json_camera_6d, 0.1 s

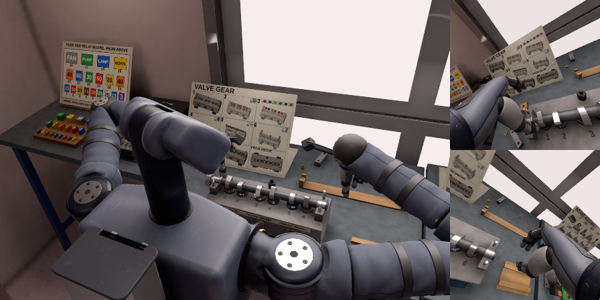R 325 99 966, 8 81 59, 54 -53 66, 29, tips 15 25 124, 23 69 125, 6 69 125, -10 40 66, -21 38 58. L 5 32 1109, 24 69 69, -15 73 -67, 84, tips 15 3 124, 23 -96 126, 6 -97 125, -10 -40 66, -21 -39 60. Base. Camera 874, -8 -81 -58
{"right": {"position": [0.325, 0.099, 0.966], "rotation": [-0.840, -0.258, 0.477, 0.535, -0.532, 0.656], "gripper": 0.029, "thumb": [0.015, 0.025, 0.124], "index": [0.023, 0.069, 0.125], "middle": [0.006, 0.069, 0.125], "ring": [-0.010, 0.040, 0.066], "little": [-0.021, 0.038, 0.058]}, "left": {"position": [0.005, 0.032, 1.109], "rotation": [0.959, -0.061, -0.277, -0.147, 0.725, -0.673], "gripper": 0.084, "thumb": [0.015, 0.003, 0.124], "index": [0.023, -0.096, 0.126], "middle": [0.006, -0.097, 0.125], "ring": [-0.010, -0.040, 0.066], "little": [-0.021, -0.039, 0.060]}, "base": [0.000, 0.000, 0.000]}

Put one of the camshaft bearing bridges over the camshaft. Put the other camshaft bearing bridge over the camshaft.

{"right": {"position": [0.370, 0.106, 0.951], "rotation": [-0.811, -0.277, 0.515, 0.577, -0.516, 0.633], "gripper": 0.029, "thumb": [0.015, 0.025, 0.124], "index": [0.023, 0.069, 0.125], "middle": [0.006, 0.069, 0.125], "ring": [-0.010, 0.040, 0.066], "little": [-0.021, 0.039, 0.059]}, "left": {"position": [-0.008, 0.019, 1.124], "rotation": [0.963, -0.173, -0.206, -0.035, 0.681, -0.732], "gripper": 0.084, "thumb": [0.015, 0.003, 0.124], "index": [0.023, -0.096, 0.125], "middle": [0.006, -0.097, 0.125], "ring": [-0.010, -0.041, 0.066], "little": [-0.021, -0.039, 0.060]}, "base": [0.000, 0.000, 0.000]}
